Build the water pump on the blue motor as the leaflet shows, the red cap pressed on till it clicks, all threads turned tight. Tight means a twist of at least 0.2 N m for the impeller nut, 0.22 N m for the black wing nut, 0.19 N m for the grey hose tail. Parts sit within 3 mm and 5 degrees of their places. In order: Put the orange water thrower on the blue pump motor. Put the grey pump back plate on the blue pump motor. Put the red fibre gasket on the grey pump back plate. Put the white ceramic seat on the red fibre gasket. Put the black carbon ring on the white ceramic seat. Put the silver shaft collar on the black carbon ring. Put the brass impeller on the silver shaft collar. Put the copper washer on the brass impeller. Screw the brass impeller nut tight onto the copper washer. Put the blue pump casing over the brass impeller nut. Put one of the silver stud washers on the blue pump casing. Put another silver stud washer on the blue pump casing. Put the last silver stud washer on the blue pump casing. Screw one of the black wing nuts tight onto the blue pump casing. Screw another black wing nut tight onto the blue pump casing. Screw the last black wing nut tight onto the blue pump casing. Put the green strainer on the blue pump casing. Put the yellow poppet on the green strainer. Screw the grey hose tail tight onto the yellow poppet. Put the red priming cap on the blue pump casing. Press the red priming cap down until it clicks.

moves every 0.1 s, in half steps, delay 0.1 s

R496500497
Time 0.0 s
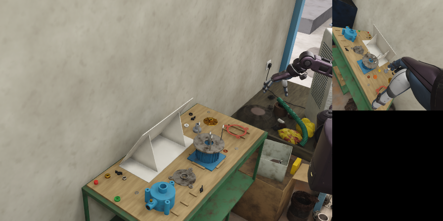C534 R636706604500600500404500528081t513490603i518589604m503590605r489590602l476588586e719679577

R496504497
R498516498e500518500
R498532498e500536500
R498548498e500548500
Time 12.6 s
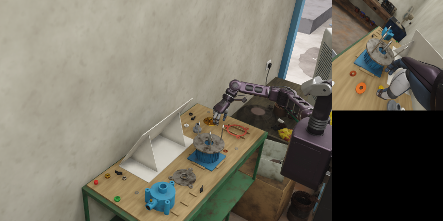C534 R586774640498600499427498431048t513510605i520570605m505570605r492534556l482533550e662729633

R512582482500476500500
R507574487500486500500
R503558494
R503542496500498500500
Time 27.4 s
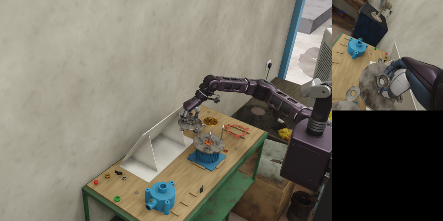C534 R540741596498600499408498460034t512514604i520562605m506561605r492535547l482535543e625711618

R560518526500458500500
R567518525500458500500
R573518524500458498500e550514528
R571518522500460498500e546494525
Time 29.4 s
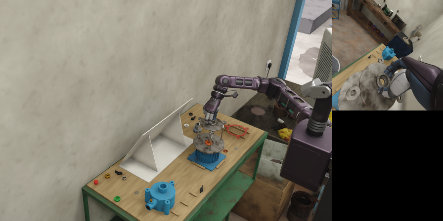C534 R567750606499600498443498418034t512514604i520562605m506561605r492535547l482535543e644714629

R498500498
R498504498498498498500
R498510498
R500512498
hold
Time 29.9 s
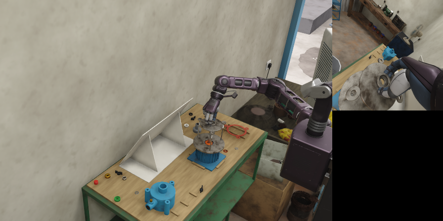C534 R567751606500600497444498417034t512514604i520562605m506561605r492535547l482535543e643715629

hold
hold
R501500496
R499502496
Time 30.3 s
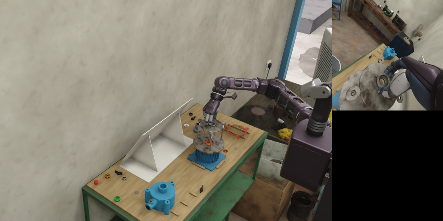C534 R567752606500600497444498417034t512514604i520562605m506561605r492535547l482535543e643715629

hold
R501500496
R501502496
R501504496
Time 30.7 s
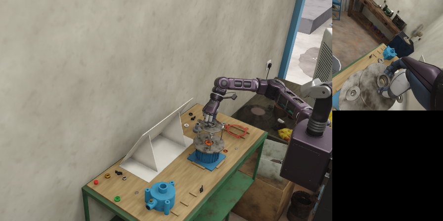C534 R567753606500600497444498417034t512514604i520562605m506561605r492535547l482535543e643716629

R500504498
R500504498
hold
hold
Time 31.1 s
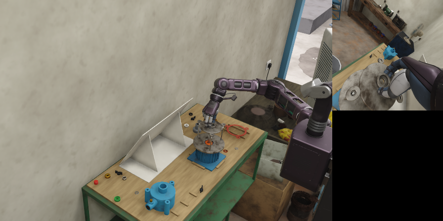C534 R567754606500600497444498417034t512514604i520562605m506561605r492535547l482535543e643717629

hold
R501518496
R501538496
R501558496
R501562496
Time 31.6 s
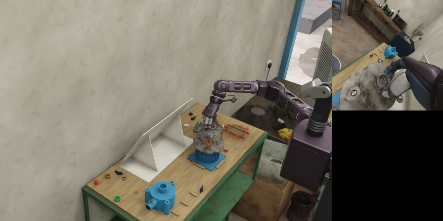C534 R567758606500600497444498417034t512514604i520562605m506561605r492535547l482535543e643719629

R501566496
R501564496t501518496i500490498m499491497r500501499l500501500e502528498
R501554496
R501542496t501514498i500493499m499493498
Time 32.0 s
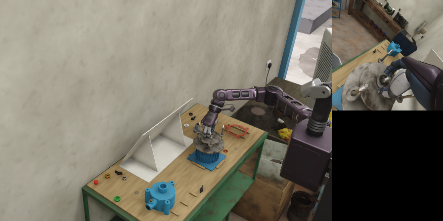C534 R567772606500600497444498417034t512514604i520562605m505561605r492536547l482535543e643726629

R501526496t500505500i499498500m500498500r500499500l500499500
R500510498t500499500i499501500m501501500
R500500498t500497500i499503500m501503500
Rt500495500i499505500m501505500
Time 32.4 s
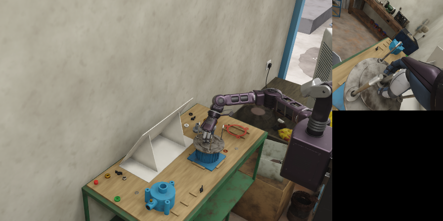C534 R567778606500600497444498417037t512513605i520563606m505562605r492535547l481535543e643728629

Rt500494500i500507500m500508500r500499503l501499502
Rt500498500i500505500m500506500l501499504
Rr500499506
hold
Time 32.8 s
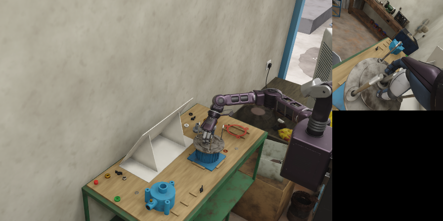C534 R567778606500600497444498417049t512508605i520569606m506569605r492534549l482533545e643728629

Rl500500501
R501486496r500500502l500500501
R501464496r500500502l500500501
R502434498t501512500i500489500m500488500l500499503
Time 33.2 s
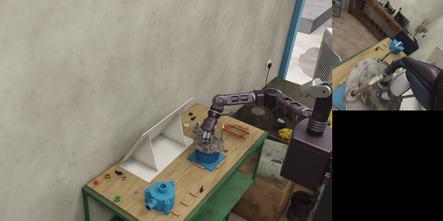C534 R567777606500600497444498417049t512509605i520570606m506570605r492534554l482533547e643728629

R506408501500504500500
R517402509500512500500t500511500i500488500m500488500
R532418522500526500500t500504500
R544446535500536500500t500503500i500496500e572460520
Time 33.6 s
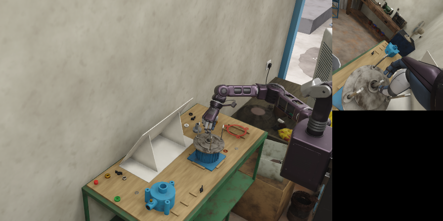C534 R568761607500600497441498419026t513519605i520559606m506558605r492534555l482532550e645721630

R550470540500540502500i500497499
R550484540500542502500t500508498i500495498m499496498r500500499l501501499
R548492537500540500500t500503499i500498499m500498499r499500500l501500500
R548500537500540500500t500501500i500502500m500501500
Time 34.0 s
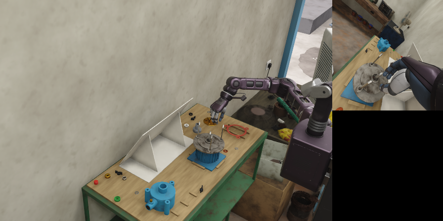C534 R577754615498600497422497438017t513524604i520553605m505554605r492534555l482533550e660715634

R548516537500542500500t500498501i500503501m500502501r500500501l500500501
R550530538500542500500
R550538538500540500500
R550542538502540502500
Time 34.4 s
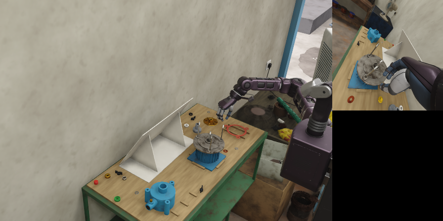C534 R587756623497600498407497463018t513524604i520555605m505555605r492534556l482533550e675716635

R548544537502540502500
R548546537502540500500
R548548537500542500500
R548546537500542500500
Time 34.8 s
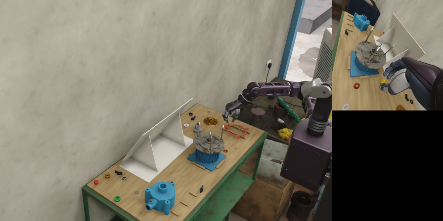C534 R597765632496600499401496490018t513524605i520555605m505555605r492534556l482533550e688719633

R548546537502540500500
R548546537502540500500
R548546537502540500500
R548546537500542500500
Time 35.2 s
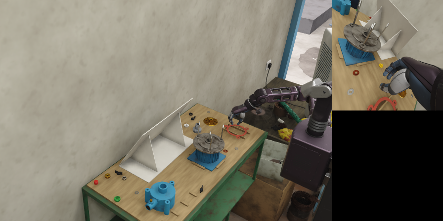C534 R607775640495600501402495518018t513524605i520555605m505555605r492534556l482533550e697722631

R548546539500542500500
R548544539500540500500
R548546539500540500500
R544542535500538500500
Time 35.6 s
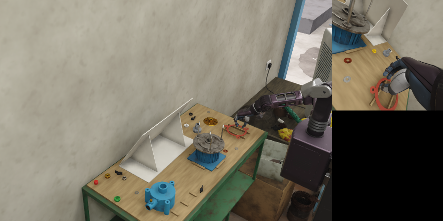C534 R616784648496600502411495545018t513524605i520555605m505555605r492534556l482533550e703724628

R539536530502534500500
R530528524502526500500
R521522518500520498500
R514514511500514498500
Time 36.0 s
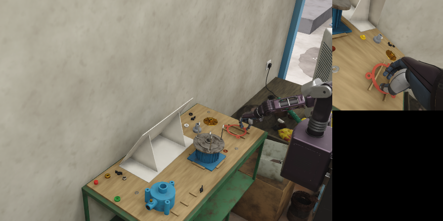C534 R625792655496600503424494564018t513524605i520555605m505555605r492534556l482533550e706725627

hold
hold
hold
hold
R498500500
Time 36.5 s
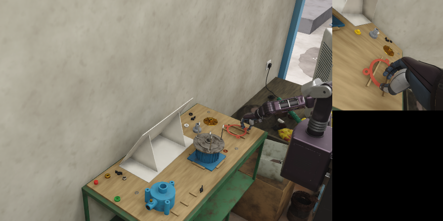C534 R627794656497600504428495569018t513524605i520555605m505555605r492534556l482533550e706725627

R496500499
hold
hold
hold
R499522504
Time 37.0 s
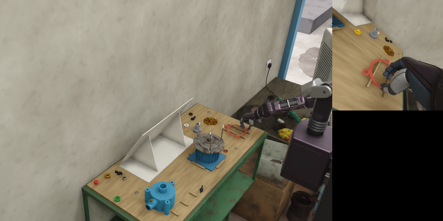C534 R626794657497600504428495569018t513524605i520555605m505555605r492534556l482533550e706726627

R499544508e482506509
R497550506
R497540504
R500526498
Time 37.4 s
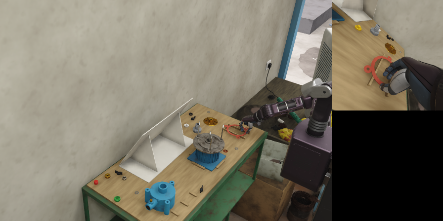C534 R626800658497600504428495569018t513524605i520555605m505555605r492534556l482533550e703727628

R500512498
hold
R498502498
hold
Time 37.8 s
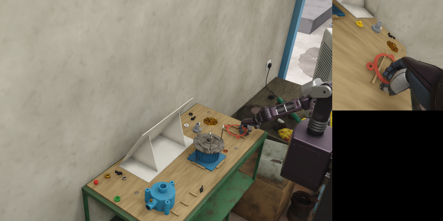C534 R626804658497600504428495569018t513524605i520555605m505555605r492534556l482533550e702728629

hold
hold
Rt500506500i500495500m500495500
hold
Ri500495500m500495500
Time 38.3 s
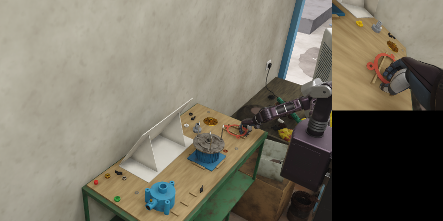C534 R626804658497600504428495569016t513525605i520554605m505554605r492534556l482533550e702728629

Rt500505498i500498499m500498499r500500499l500500499
Rt501511496i499495498m500495498r500500498l500500498
Rt502517493i499492497m500493496r500500497
Rm499492496l501500498
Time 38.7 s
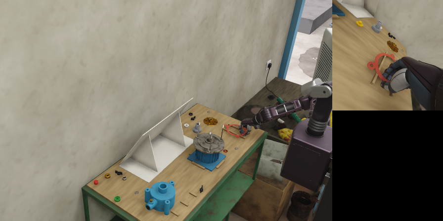C534 R626804658497600504428495569007t513531604i520550605m505550605r492534554l482533549e702728629

Rr500500498l501501498
Ri498492497r500500498
Rr500500498l500500498
Rm500493497r500500498l500500498
hold
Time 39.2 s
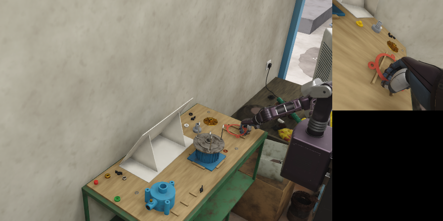C534 R626804658497600504428495569006t513531604i520550605m505550605r492534551l482534546e702728629

Rt501515495r500500498l500500498
hold
hold
R500494498r500501499l500501499
R500490498
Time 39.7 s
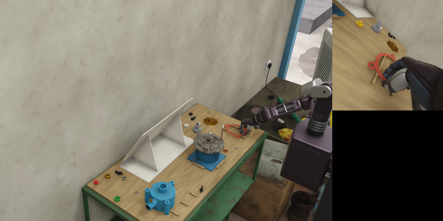C534 R626804658497600504428495569006t513531604i520550605m505550605r492534549l482533544e702728629

R498484498
R498482498
R498480498t501515494r499501499l500501499
R500482498
